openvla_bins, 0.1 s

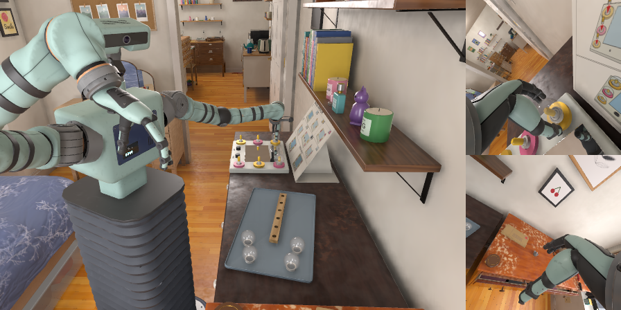R -148 0 514, 2 90 43, 88 19 -44, 81, tips 13 -10 103, 18 89 104, 3 90 105. L 234 -106 1696, 2 90 43, -2 43 -90, 57, tips 13 -5 105, 18 -74 105, 4 -74 105. Base. Camera 713, -2 -90 -43

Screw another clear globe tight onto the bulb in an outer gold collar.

128 128 128 128 128 128 255 128 128 128 128 128 128 128 128 128 128 128 128 128 128 128 179 128 128 128 128 128 128 128 128 128 128 128 128
